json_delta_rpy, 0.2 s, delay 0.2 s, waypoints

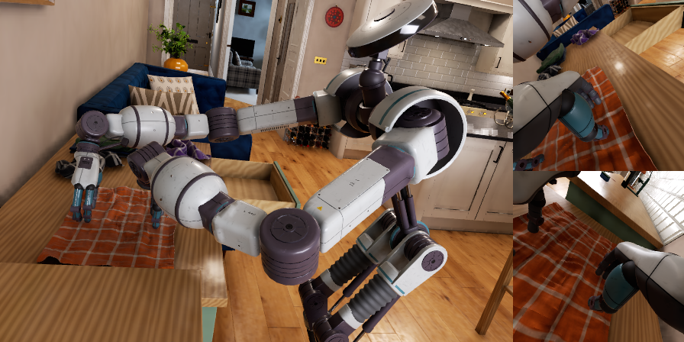R 913 -18 856, 1 -2 -100, 5 100 -2, 55, tips 22 20 153, 30 96 155, 6 96 155. L 712 -2 856, -1 -1 -100, 2 100 -1, 55, tips 21 -20 153, 30 -96 155, 6 -96 155. Base. Camera 676 1051 1436, -21 -91 -35, -97 17 15

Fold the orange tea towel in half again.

{"right": {"position": {"x": 0.0, "y": 0.0, "z": -8.0}, "rotation": {"roll": 0.0, "pitch": 0.0, "yaw": 0.2}, "grip": 0.47, "thumb": {"thumb_x": 0.1, "thumb_y": -0.3, "thumb_z": 0.0}, "index": {"index_x": 0.0, "index_y": 0.8, "index_z": 0.0}}, "left": {"position": {"x": 0.3, "y": 2.0, "z": -8.0}, "rotation": {"roll": 0.0, "pitch": -0.1, "yaw": 0.0}, "grip": 0.46, "thumb": {"thumb_x": 0.2, "thumb_y": -0.1, "thumb_z": 0.0}, "index": {"index_x": 0.0, "index_y": -0.1, "index_z": 0.0}, "middle": {"middle_x": 0.0, "middle_y": 0.4, "middle_z": -0.1}}, "base": {"forward": -0.6, "left": 0.1, "turn_left": 0.0}}
